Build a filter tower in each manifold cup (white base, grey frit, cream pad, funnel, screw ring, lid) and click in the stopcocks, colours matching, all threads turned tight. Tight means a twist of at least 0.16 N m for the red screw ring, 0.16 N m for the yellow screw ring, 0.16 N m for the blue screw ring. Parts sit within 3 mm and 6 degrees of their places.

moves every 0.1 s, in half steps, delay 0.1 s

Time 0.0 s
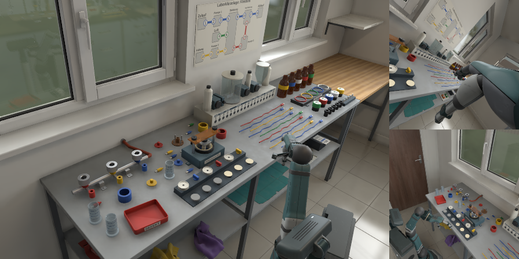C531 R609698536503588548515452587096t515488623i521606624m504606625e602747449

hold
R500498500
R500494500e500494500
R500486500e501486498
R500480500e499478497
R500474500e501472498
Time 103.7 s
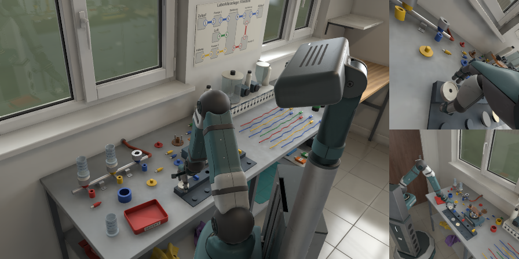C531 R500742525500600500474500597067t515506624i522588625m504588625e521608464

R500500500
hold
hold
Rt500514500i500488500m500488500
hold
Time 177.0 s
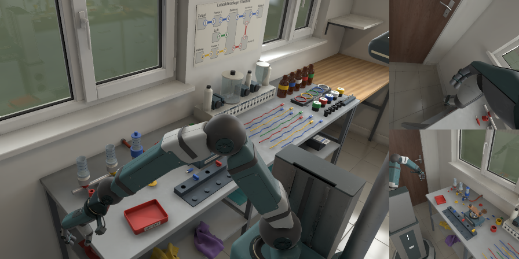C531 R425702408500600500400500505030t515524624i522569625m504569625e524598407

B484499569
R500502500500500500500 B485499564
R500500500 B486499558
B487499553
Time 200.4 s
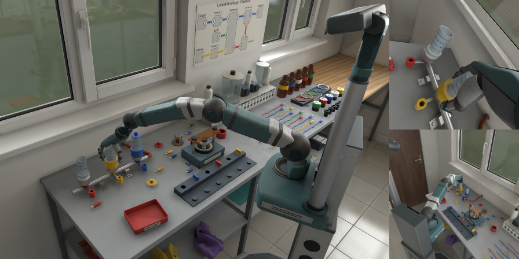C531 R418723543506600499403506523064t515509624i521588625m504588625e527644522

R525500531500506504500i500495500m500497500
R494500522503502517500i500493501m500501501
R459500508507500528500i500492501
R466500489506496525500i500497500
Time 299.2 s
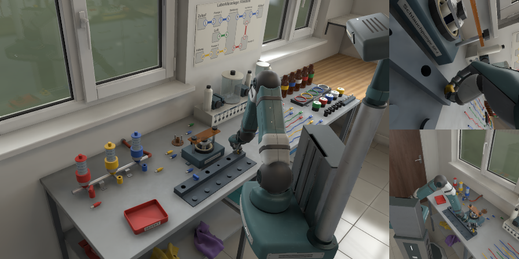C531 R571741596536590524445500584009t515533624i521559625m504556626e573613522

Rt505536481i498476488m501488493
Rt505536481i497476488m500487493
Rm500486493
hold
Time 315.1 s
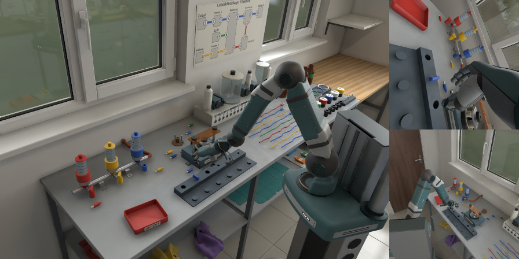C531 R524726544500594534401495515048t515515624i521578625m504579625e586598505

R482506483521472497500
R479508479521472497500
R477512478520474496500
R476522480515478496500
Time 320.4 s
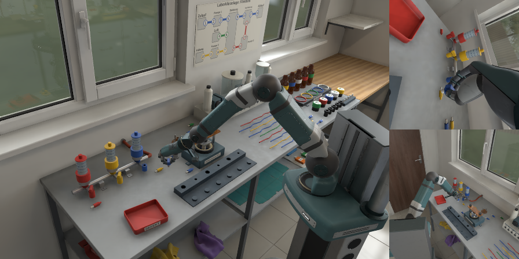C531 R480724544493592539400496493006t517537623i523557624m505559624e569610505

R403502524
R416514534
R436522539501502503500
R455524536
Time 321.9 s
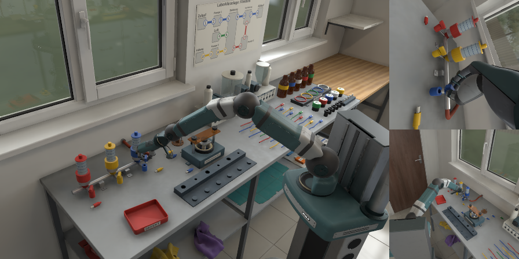C531 R455729555491592539400493495006t517537622i522557624m505558624e555631511

R490518508
R496522505501502503500
R499524502
R500520500
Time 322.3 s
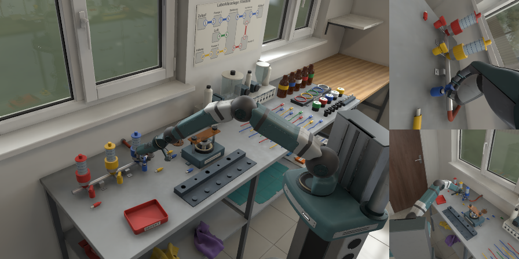C531 R453734556490591539400491496006t517537622i522557624m505558624e553635512

R498516499500500500500
R500518500
R500520500
R501518498
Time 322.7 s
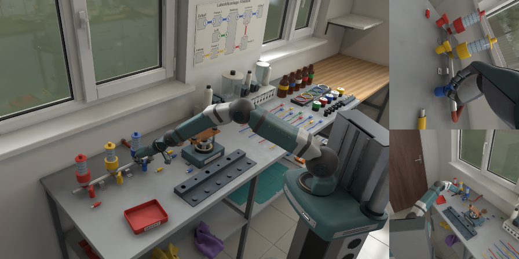C531 R453737557490591539400491496006t517537622i522557624m505559624e552638513

R501520498
R501524498
R503528499
R503532499i498480490
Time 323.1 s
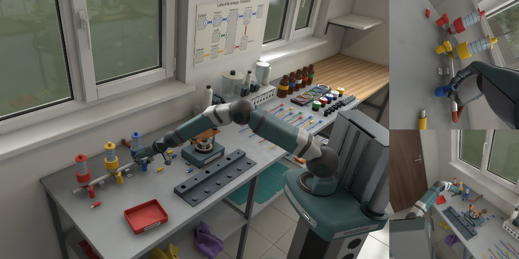C531 R453738556489591540401490496006t516537622i522557624m504558624e552639513

R503536499
R502540501
R502540501
R501530503
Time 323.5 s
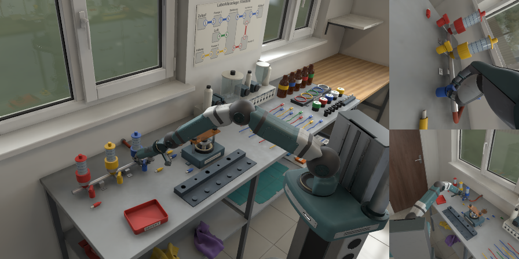C531 R453738556489591540401490496006t514537622i519557624m504559624e552639513

R501518503
R501504503
R501494503
R502494501
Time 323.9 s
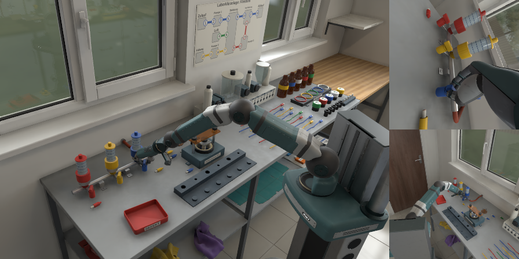C531 R453738556490591539401491496006t515537622i519557624m504559624e552639513

R502494501
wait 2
R502496501t502515494i501489496m500494498
R502498501t499500500i500499500m500499500
Rt500498500i499502500m500502500
Rt500496500i499504500m500504500
Rt500493501i500507500m500507500
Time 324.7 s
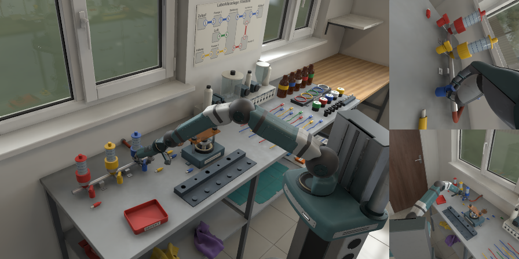C531 R453737556490591539400491496010t515535622i519559625m504560625e552638513

Rt500492501i501508500m500507500
Rt500494501i502505500m500504500
R500492500t500496501i502502501
R500474500t500498501
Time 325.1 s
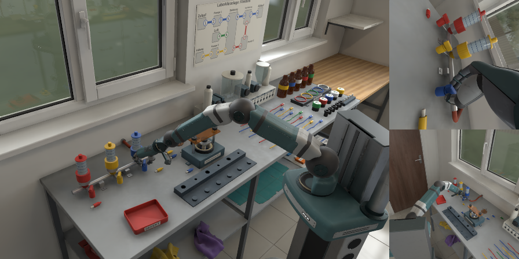C531 R453737556490591539400491496026t515527623i520567625m504568625e552638513

R505458494
R518450480500498500500
R536450466
R556446455500496500500
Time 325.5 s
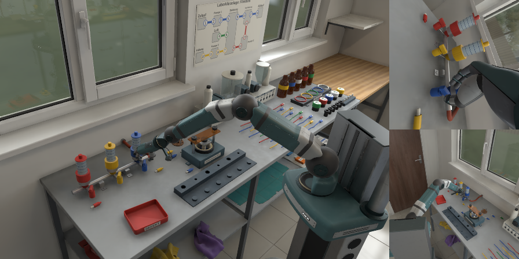C531 R455730555490591539401491495027t515525624i521568626m504568625e555632511

R569440455i500501500
R574432464
R576430474
R576428478499502497500
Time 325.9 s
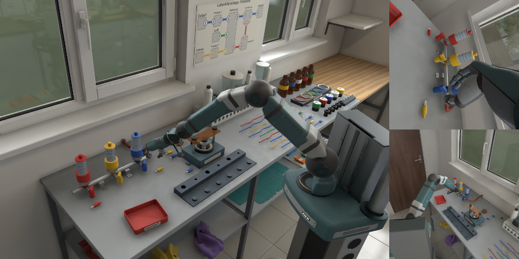C531 R468718546489591539401491493028t515525624i521568626m504568625e565614506

R576428478
R576428478
R574436479
R566452482498502499500
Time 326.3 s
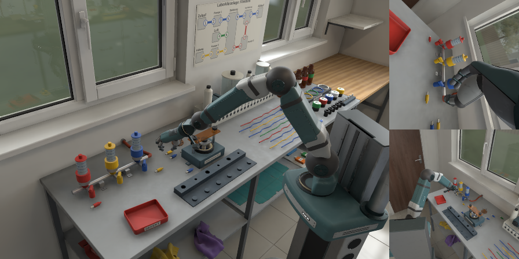C531 R485701540489591539401491494028t515525624i521568626m504568625e584597498

R555478486
R542508491
R527524495
R512522499
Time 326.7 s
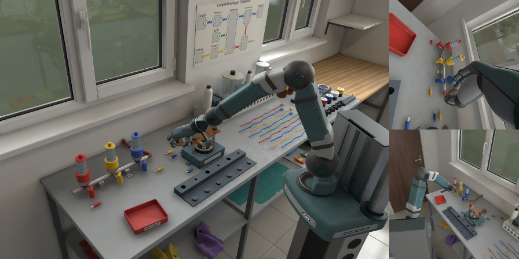C531 R495698537490591539401491495028t515525624i521568626m504568625e591593496

R502512501
R500504500500500500500
hold
R500500500
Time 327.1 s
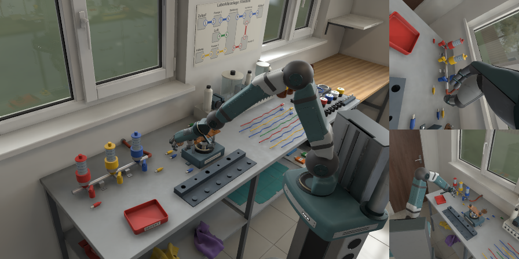C531 R497701537490591539400491495028t515525624i521568626m504568625e590594496

hold
hold
hold
hold
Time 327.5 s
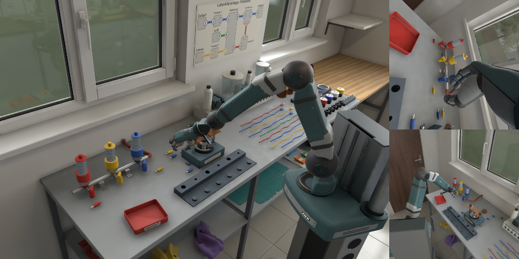C531 R497701537490591539400491495028t515525624i521568626m504568625e590594496

hold
hold
hold
hold
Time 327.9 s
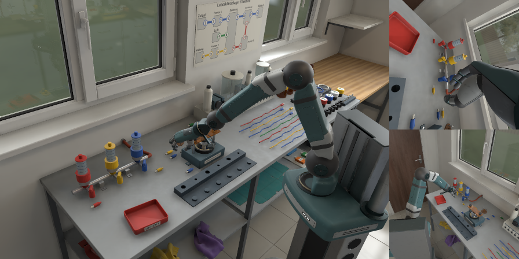C531 R497701537490591539400491495028t515525624i521568626m504568625e590594496

done
